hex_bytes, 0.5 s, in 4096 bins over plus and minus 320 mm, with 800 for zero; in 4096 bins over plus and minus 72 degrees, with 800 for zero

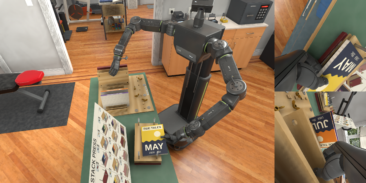R -206 792 1068, -50 86 -8, 15 0 -99, 6, tips 13 30 105, 18 49 105, 3 48 105, -10 49 102, -23 50 92. L 129 854 526, -99 1 11, 0 -100 6, 7, tips 12 -27 105, 19 -46 107, 4 -46 105, -11 -44 102, -22 -43 91. Base. Camera 922, -1 68 74, 100 2 0

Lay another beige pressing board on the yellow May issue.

7F77FF7F1800800800FFF80A8547E27FD7D67F77FF7EB7FA7FF7E98007FE7E47FA7FE7F980582B7FA7F3A778018437FA7FC7947F48007B08008007AE8017FB7AA806800800800
